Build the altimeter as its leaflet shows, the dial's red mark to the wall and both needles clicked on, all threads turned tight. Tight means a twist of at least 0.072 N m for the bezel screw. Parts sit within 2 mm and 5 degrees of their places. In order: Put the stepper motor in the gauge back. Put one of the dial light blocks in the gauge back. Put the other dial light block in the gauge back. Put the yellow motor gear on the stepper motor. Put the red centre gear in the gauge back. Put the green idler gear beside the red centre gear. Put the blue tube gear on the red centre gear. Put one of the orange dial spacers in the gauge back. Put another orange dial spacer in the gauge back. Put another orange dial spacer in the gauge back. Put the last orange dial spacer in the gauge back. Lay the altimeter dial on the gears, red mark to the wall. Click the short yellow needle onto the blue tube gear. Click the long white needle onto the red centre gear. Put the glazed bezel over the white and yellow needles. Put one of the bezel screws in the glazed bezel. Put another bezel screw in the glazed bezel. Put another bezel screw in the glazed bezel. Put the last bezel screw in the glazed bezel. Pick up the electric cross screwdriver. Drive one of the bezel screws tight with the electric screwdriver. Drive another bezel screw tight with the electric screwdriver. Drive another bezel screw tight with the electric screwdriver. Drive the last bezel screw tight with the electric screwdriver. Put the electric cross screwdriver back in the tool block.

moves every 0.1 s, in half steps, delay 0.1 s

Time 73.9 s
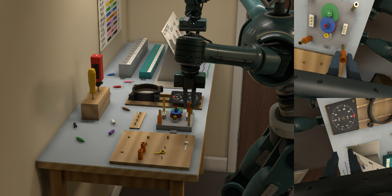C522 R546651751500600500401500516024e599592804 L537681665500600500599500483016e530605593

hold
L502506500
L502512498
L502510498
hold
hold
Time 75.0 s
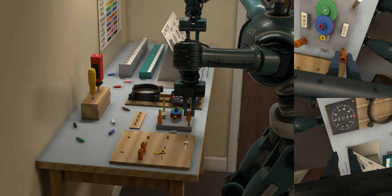C522 R546651751500600500401500516024e599592804 L538690665500600500599500483016e529610594

L500528500
L500516500
L500506500
hold
L500502500
L500502500500500500510
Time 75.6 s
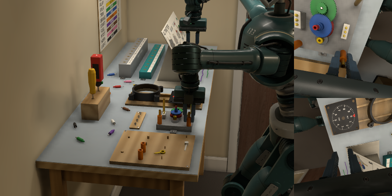C522 R546651751500600500401500516024e599592804 L538696665500600500599500483016e528613595

L500502500500500500508
hold
hold
L500492500
L500462500
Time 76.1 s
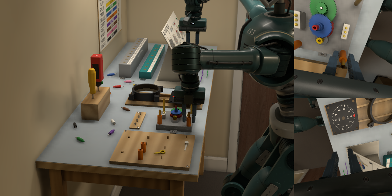C522 R546651751500600500401500516024e599592804 L538696665500600500599500483024e528613596

L495432497500500500505
L479436475
L457460453
L440486435e537494431
L432506425e537506435
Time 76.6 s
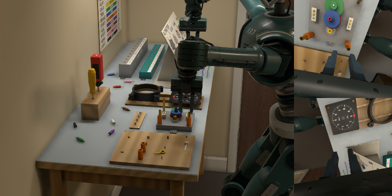C522 R546651751500600500401500516024e599592804 L533683660500600500599500483029e533607587

L430514423e535516443
L429514421e535516447
L429514421e531514458
L430512423e527510467
L430512423
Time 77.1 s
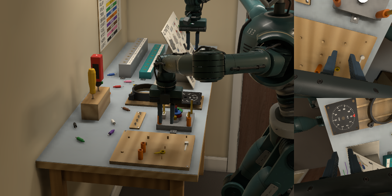C522 R546651751500600500401500516024e599592804 L515686640500600500599500483029e543610572

L430514423
L440522435
L455528449
L475520472
hold
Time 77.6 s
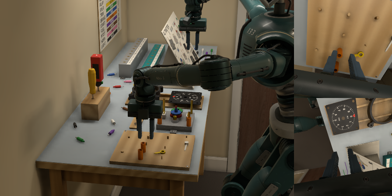C522 R546651751500600500401500516024e599592804 L497690621500600500599500483029e546614567

hold
hold
L498514502
L497526505
L499530504
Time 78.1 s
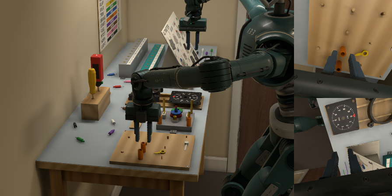C522 R546651751500600500401500516024e599592804 L495693619500600500599500483029e546615568

L500526502
L500516500
hold
hold
L500500500500500500479
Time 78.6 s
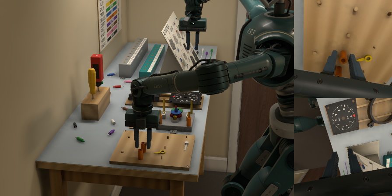C522 R546651751500600500401500516024e599592804 L495699619500600500599500483029e544617569

hold
hold
hold
hold
hold
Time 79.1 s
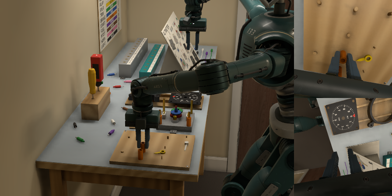C522 R546651751500600500401500516024e599592804 L495699619500600500599500483016e544617569

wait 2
L500488500
L503474504e502484500
L506458525
L513450551
L519456574
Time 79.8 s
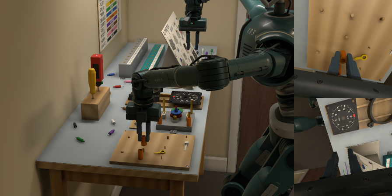C522 R546651751500600500401500516024e599592804 L496692623500600500599500483016e545614569

L524468589
L525474595e464478551
L525476597e463476557
L525476597e464478563
L525476595
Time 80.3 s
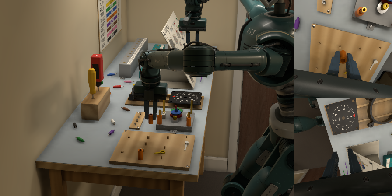C522 R546651751500600500401500516024e599592804 L503683648500600499599500483016e536609581

L525478597
L525484597
L525490597
L525492597e478490585
L525494597e483490588
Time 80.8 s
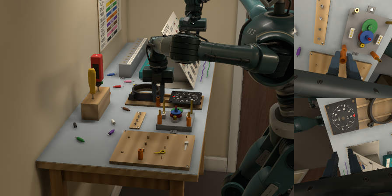C522 R546651751500600500401500516024e599592803 L509679672500600499599500483016e527606601

L523496596e488496585
L521508584
L518518566
L510514537
hold
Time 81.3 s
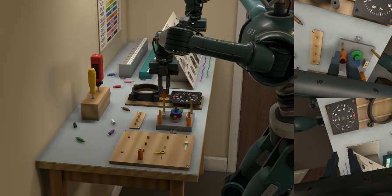C522 R546651751500600500401500516024e599592804 L515680697500600499599500483016e524606623

hold
hold
hold
hold
L498506500
L496510501
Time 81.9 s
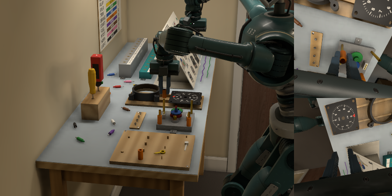C522 R546651751500600500401500516024e599592804 L515681697500600500599500483016e524607624

hold
L498502498500500502500
hold
hold
L500506502
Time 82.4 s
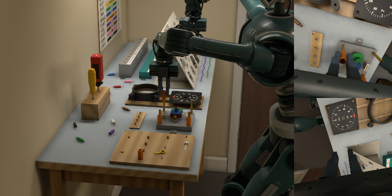C522 R546651751500600500401500516024e599592804 L515682697499600500599501483016e524608624

L500510502
L502508502500500498500
hold
L500500500
hold
L500504500
